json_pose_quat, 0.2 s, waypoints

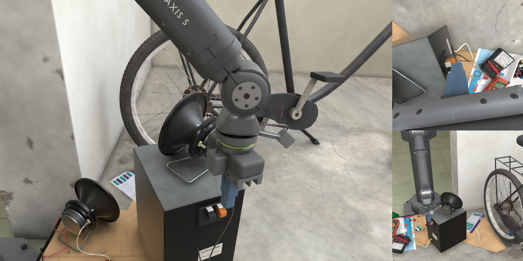R 514 464 463, 0 0 -100, 93 -36 0, 0. Camera 742 116 824, -60 65 -47, 72 69 5
{"arm": {"position": [0.514, 0.464, 0.463], "rotation": [0.002, 0.824, 0.566, 0.001], "gripper": 0.000}}

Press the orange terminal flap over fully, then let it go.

{"arm": {"position": [0.521, 0.461, 0.496], "rotation": [0.001, 0.825, 0.566, 0.001], "gripper": 0.040}}
